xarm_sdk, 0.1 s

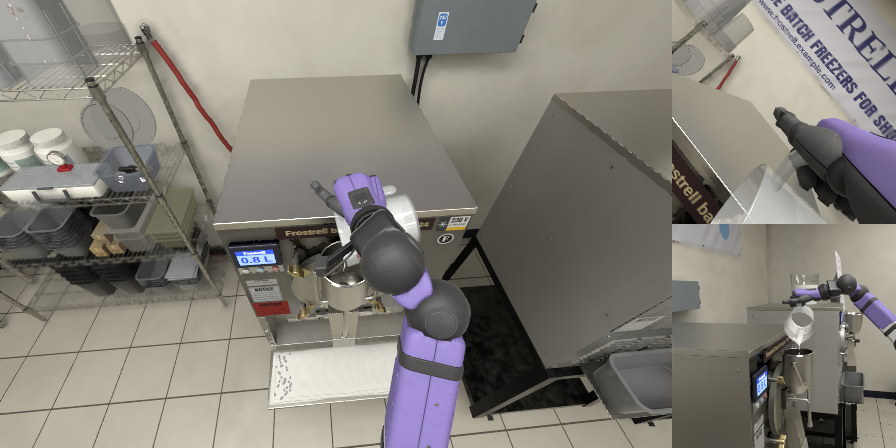R 681 -66 1477, 58 -7 -82, 81 22 55, 0, tips 64 96 79, 21 30 62, 5 27 57, -11 25 49, -29 42 73. Base. Head -5 48. Camera 279 -7 1875, 67 -6 -74, -9 -100 0
arm.set_servo_cartesian([681.1, -65.9, 1477.0, 146.0, 10.3, 98.1])
arm.set_gripper_position(0)
arm.move_thumb(64.1, 96.2, 79.4)
arm.move_index(21.4, 30.4, 61.7)
arm.move_middle(5.4, 27.1, 56.8)
arm.move_ring(-10.7, 24.5, 49.3)
arm.move_little(-28.5, 42.1, 72.9)
base.move(0.0, 0.0, 0.0)
head.move(-5.0, 48.0)

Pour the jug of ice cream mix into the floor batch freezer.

arm.set_servo_cartesian([680.7, -69.5, 1478.0, 146.1, 8.7, 98.2])
arm.move_thumb(64.4, 96.0, 79.4)
arm.move_index(21.6, 32.0, 59.3)
arm.move_middle(4.9, 29.3, 55.4)
arm.move_ring(-10.8, 25.9, 47.3)
arm.move_little(-28.7, 42.9, 72.3)
base.move(0.1, 0.0, 0.0)
